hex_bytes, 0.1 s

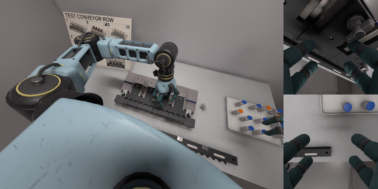R 484 354 28, 0 100 0, 94 0 -34, 56, tips 19 -36 131, 19 36 131, -19 36 131, -19 -36 131. L 114 429 181, 16 94 -32, 90 0 43, 43, tips 19 30 131, 19 -29 131, -19 -28 131, -19 28 131. Base. Camera 549, 0 90 44, 100 0 0

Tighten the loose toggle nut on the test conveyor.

8008008008008008007EE8008008008008008008008008008008008008637E67CE8117D67F8A17800800800800800800800800800800800800800800800
